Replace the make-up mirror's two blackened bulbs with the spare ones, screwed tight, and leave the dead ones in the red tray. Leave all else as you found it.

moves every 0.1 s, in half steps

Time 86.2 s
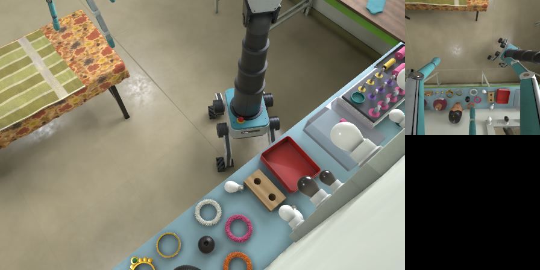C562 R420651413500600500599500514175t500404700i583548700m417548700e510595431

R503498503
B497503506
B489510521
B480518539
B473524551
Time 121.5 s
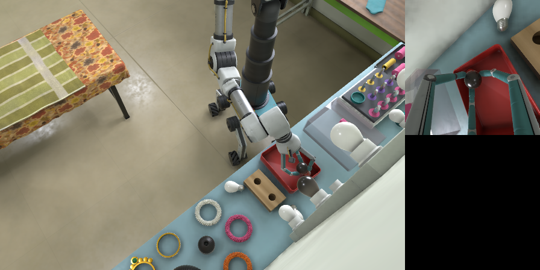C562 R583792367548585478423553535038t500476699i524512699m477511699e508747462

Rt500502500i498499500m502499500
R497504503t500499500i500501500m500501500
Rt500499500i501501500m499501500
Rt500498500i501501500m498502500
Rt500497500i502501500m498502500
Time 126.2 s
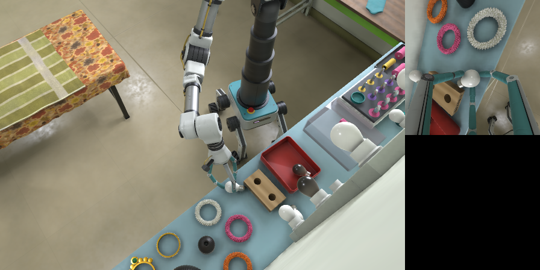C562 R513797351525588459459548577042t500469700i522513700m477513699e482745469

Rm501500500
Rt500505499i494497498m505497499
Rt500510498i488494497m509494497
Rt500512497i484492495m514492495
Ri486492495
hold
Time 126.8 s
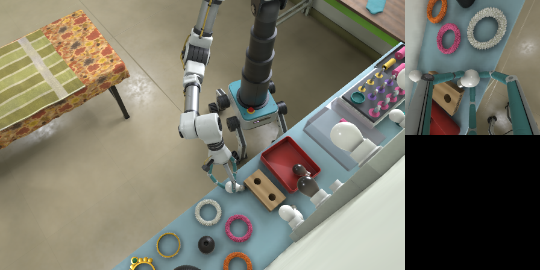C562 R513797351525588459459548577038t500471699i520512699m479512699e482745470

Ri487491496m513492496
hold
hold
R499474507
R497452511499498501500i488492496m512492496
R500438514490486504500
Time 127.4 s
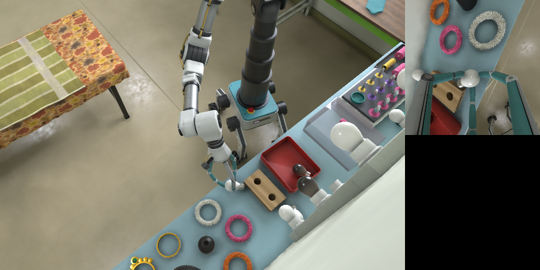C562 R513793352525588459458548577037t500471699i520511699m480512699e481745470

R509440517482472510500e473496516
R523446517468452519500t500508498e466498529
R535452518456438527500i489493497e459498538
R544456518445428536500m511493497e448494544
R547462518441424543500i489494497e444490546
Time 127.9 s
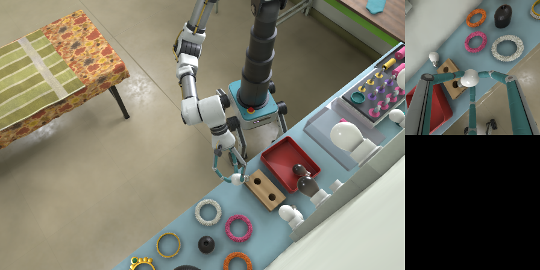C562 R519782354529579446425554539037t500471699i520511699m480512699e473744476

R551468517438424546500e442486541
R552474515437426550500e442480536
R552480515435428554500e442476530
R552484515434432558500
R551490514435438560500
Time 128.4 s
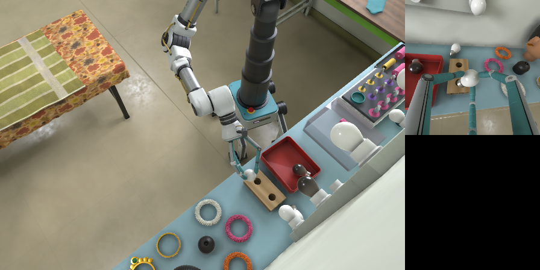C562 R530776355534562429406520473037t500471699i519511699m480512699e461741484

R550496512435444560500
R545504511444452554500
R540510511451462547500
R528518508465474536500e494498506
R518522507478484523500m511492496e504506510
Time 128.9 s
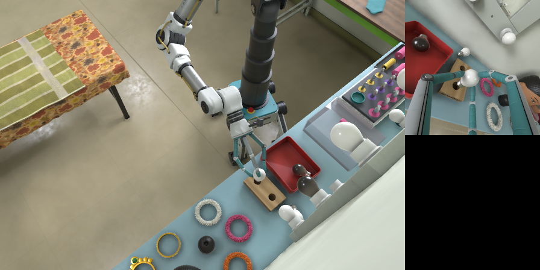C562 R538778356537547420420472447037t500471699i519511699m480512699e456738485

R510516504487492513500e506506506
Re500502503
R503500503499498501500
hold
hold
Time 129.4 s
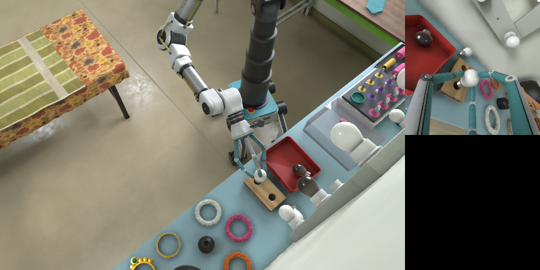C562 R539779357537546419422467446037t500471699i519511699m480511699e457739486

hold
R499502501500500497500
R494510500501500496500
R494518500503500494500
R496524501503500494500i490493497
R499528501501500496500e503502500
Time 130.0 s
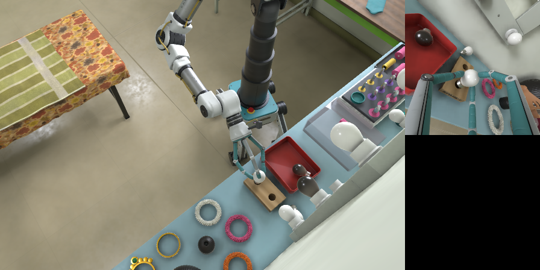C562 R538782356538546420422470445037t500471699i519511699m480511699e456738485

R500528503e509508506
R503524503e513510507
R503518503e510508507
hold
hold
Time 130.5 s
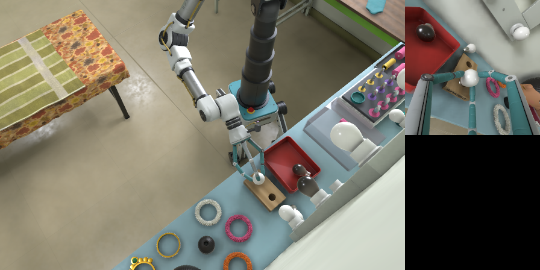C562 R538788356539545420421471445037t500471699i519511699m480511699e459740487

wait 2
Rt500504499i495497498m505496498
R500498503501502499500t500499500i499500500m500500501
Ri501500500m499500500
Rt500499500i501501500m499501500
R504496501507500501500t500498500i502501500m498501499
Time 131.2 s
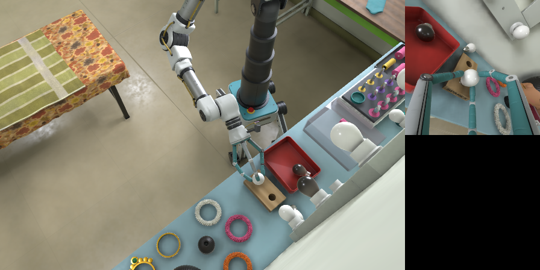C562 R538788356539546420421472446040t500469699i521512699m479512699e459740487

R506494500517502503500t500497500i502501500m498501500
R507490496531506505500t500493500i510506500m491505500
R508490494547508510500t500495501
R510488493561514512500t500498501i507504500
R510486490571516516500
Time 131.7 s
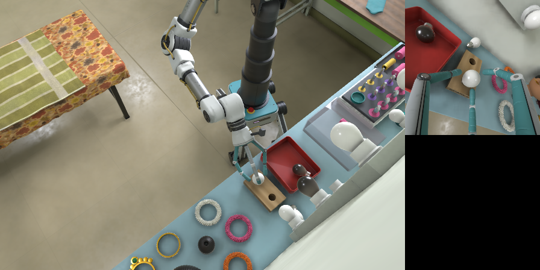C562 R539788356533566432419482444059t500463699i532518700m470517699e462739478

R511486489575520518500m499501500
R511486489577522522500e589466358
R513488490574524522500e604458361
R514488491569524524500e599442365
R511490494560520522500e581424375
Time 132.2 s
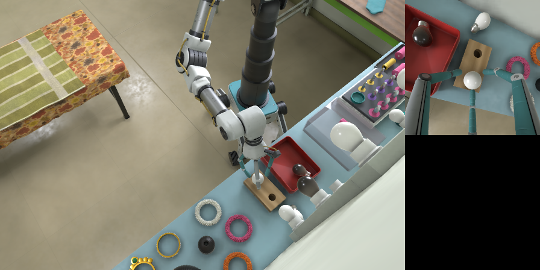C562 R540789355514595473412499453060t500464700i532518700m469518699e480732449

R508492494550516521500t500503500i497499500m502499500e564418392
R503494494537514517500t500504499i495498499m504498499e550428418
R503494497527510513500t500509498i489494498m510494498
R500494500514506508500t500504500i497498500m502498501
Rt500503501i497498501m502499501
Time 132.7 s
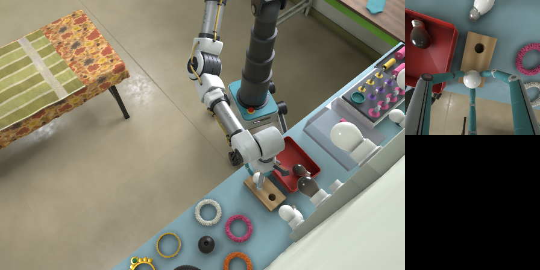C562 R540788355501600499408501462043t500471698i524514698m476514698e491719433

Rt500502501i498499501m502499501
Rt500504500
R503498503500500500500t500505500i496498500m504498500
Rt500503499i496498499m503498499
Rt500508498i488493497m511493497
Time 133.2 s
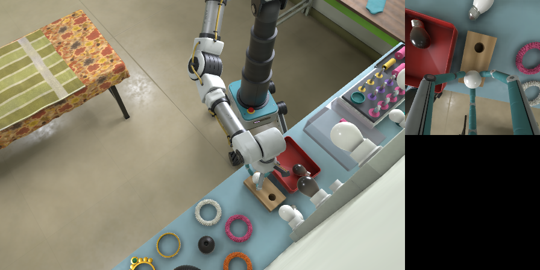C562 R540788355500600500407500462041t500474700i523514700m476514699e492719432

Rt500514496i480488493m519489494
Rt500516495i479487492m521488493
Rm521489493
hold
Rt500514496
hold
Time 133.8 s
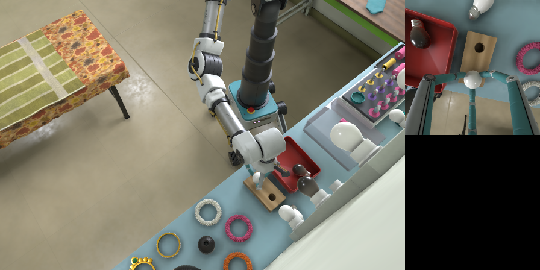C562 R540788356500600500407500462038t500475698i521513699m477513699e492719432

hold
R500470503e487478487
R500444503e479468482
R503424503496506496500m522490493
R506422508491514492500
R514426514481530482500
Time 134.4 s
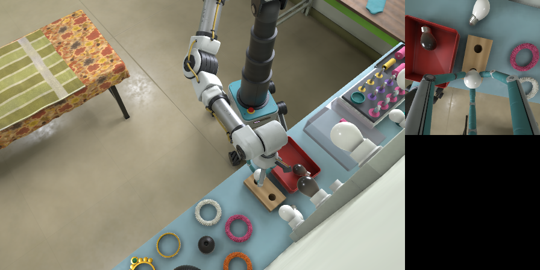C562 R541778356502600498406501465038t500475698i522513699m478513699e487715431

R523432520474546472500
R530444524469558461500
R534450525467562451500e441562582
R537460525468564444500
R538464524473564439500
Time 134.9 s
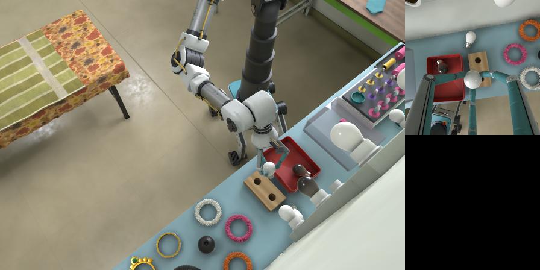C562 R548766358524593471403525501038t500475698i522513699m478513699e475725444

R540470522475560434500
R541474521480558429500e491582617
R543478519481554425500e512586627
R543480517484550422500e532586633
R545484514487544419500e548578634
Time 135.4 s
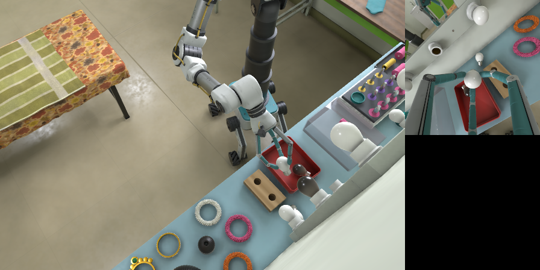C562 R559759360548567443436571529038t500476698i522513699m478513699e474742469

R547486512489540417500e563570630
R548488508492534414500
R551490505495530414500
R549492498495522419500
R549492495495516428500
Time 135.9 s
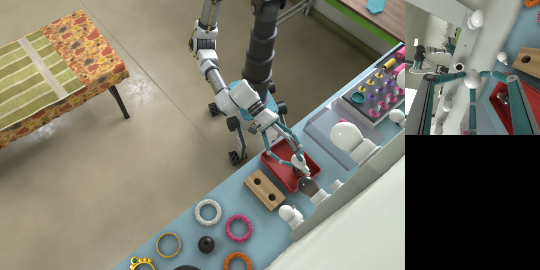C562 R570754360562528427498594534038t500476698i522513699m478513699e488754492

R545494488495512436500e531510517
R544498481497510443500e571516516
R541502476500508455500t500513497i478488492m522491493
R539498474500504469500
R531494480
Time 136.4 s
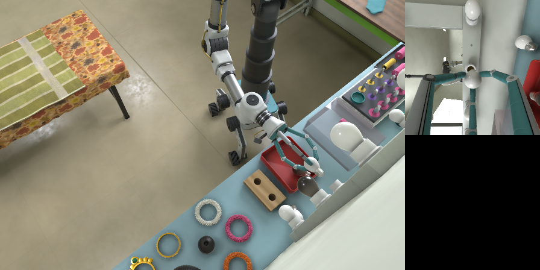C562 R580753355564503423536588532038t500476698i522513699m478514699e503757495

R517494489499502493500
hold
hold
hold
hold
R506496497t500516496i474486490m525488491
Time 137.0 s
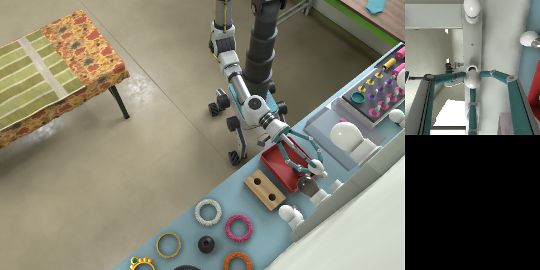C562 R582752353563500422539587532038t500476698i522513699m478514699e508757495

R511494491t500517495i473485489m526487490
R520494483i472485489m527487490
R524496476
R525496474i473485489
R525496474
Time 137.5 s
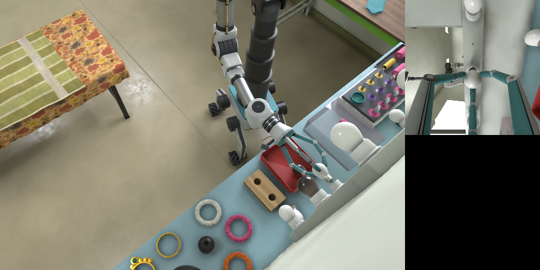C562 R585752349563500422539587531037t500476698i522513699m478514699e511757491

R521496479
R518498481
R513498487
R508498491
R506498497
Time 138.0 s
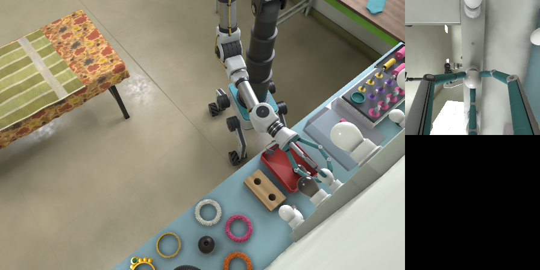C562 R588752345563500422539587531037t500476698i522513699m479513698e515756487

hold
hold
R504498499528500466500
R504496499557500430500
R504498499580500405500i472487490m525487491
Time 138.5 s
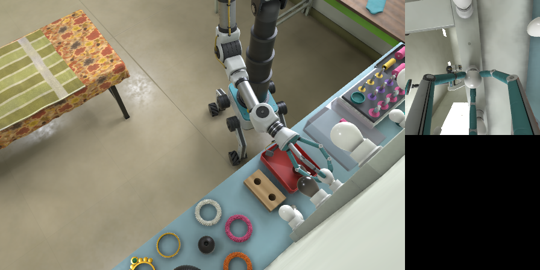C562 R588752345563500422552575542037t500476698i523513699m479514698e514756486

R504498499587500398500
R504498499587500395500
R506498500588500393500
R504496501588500393500
R504496501588498393500
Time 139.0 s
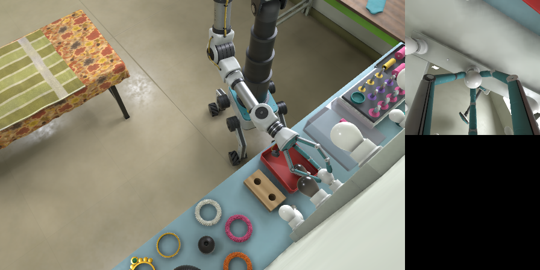C562 R588752345563500422577485562037t500476698i522513699m479514698e506755483

R504496501588498393500
R504496501588500393500t501516496i471487489
R506496503590500395500
R504494504588500393500
R503494503588500393500
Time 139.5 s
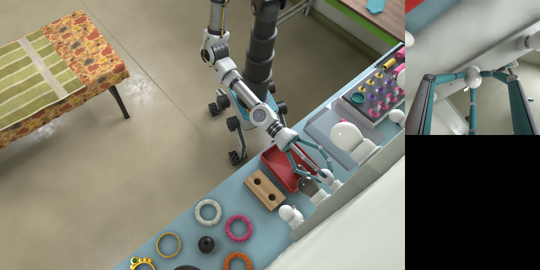C562 R588752345563501423531408525037t500476698i522513699m479513698e500753480

R503494503588500393500
R503494503587500395500i470487488
R501494504587500395500
R501494504587500395500
R501496504585500396500
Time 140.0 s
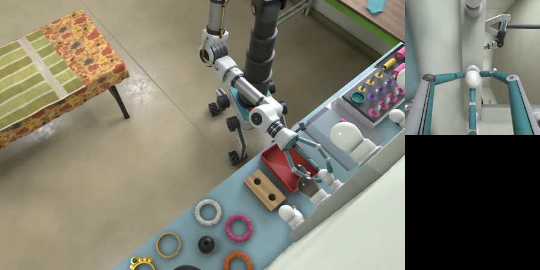C562 R588752345563501423456418463037t500475699i522513699m478513698e499753481

R501496504584500395500
R500496503584500398500
R499496504578500403500
R499496504570500415500e504502504
R499496504555500433500
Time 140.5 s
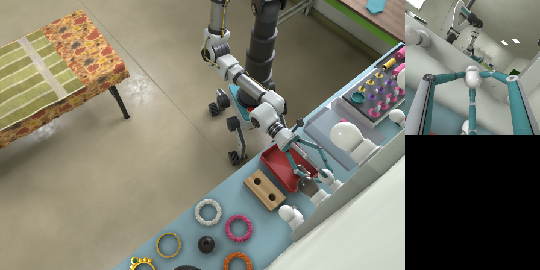C562 R589752345564500423423500436037t500475699i521513699m478513698e500754482

R499496504538500453500i472486489m527489491
R499496504521502473500
hold
hold
R499496504499500501500
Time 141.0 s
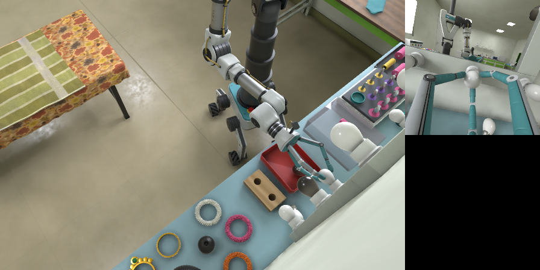C562 R589752345564500423426528439037t500476699i521513699m478513699e502755483

hold
hold
hold
R500496503500500500500
hold
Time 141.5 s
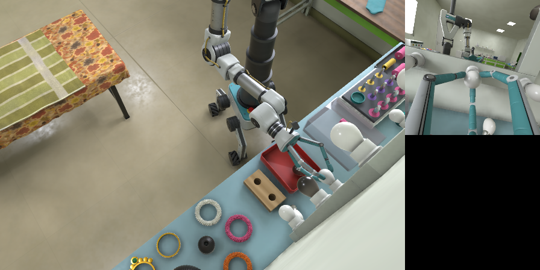C562 R589752345564500423426529439037t500476699i521513699m478513699e501754483

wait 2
Rt500510498i482491494m517493495
R499498504497502500500t500502499i497498499m503499499
R499498504496502501500t500499500i501500500m499500500
R500498506492502509500t500499500i501501500m499501500
R500498506469500537500t500498500i502501500m499501500
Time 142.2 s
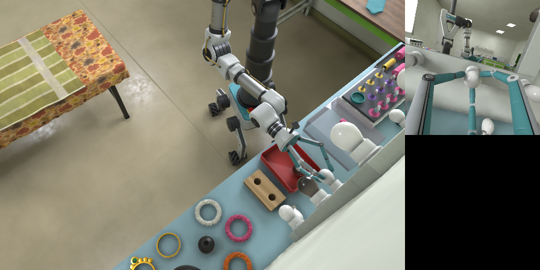C562 R588752345563499423425526439042t500473699i523514699m475514699e502754483

R500498506443500570500t500498500i502501500m499502500
R500500503423500592500t500493500i507503500m494504500
R503500503416500602500t500491500i508504500m493504500
R503498503413500605500i507503500
R503496503413500605500t500496500
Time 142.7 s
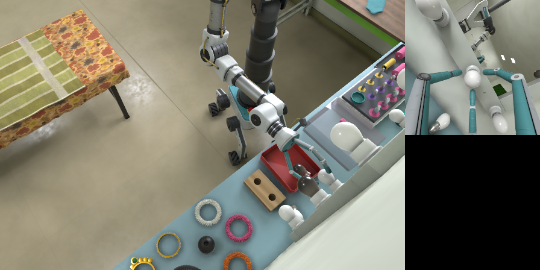C562 R588752345563500423438440449060t500464699i532518699m468519699e499754481

R500496503412498604500
R503498503413498602500t500499501m499500501
R503498503413498602500
R503498503415500604500
R501496504413500605500
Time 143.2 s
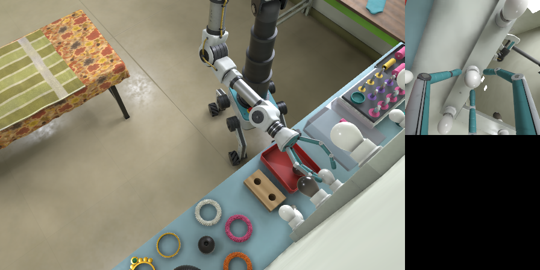C562 R588752345564501423506400505062t500462700i532518699m467519700e499753480

R501496504412500604500
R501498504412500604500
R503498503413500602500
R501498501415500604500
R501498501415500604500e533506512
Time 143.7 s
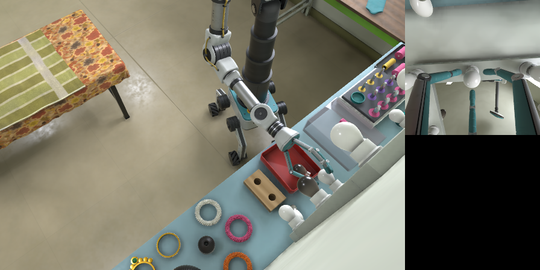C562 R588752345563500423569453556062t500462700i532518699m467519700e502754482

R500498503413500605500
R501498504413500605500t500502500i498499500m502499500
R501498504413500605500t500505499i494497499m506496499
R500498503415500604500t500502500i499499501m502499500
R501498501420500595500t500503500i497499500m503498500
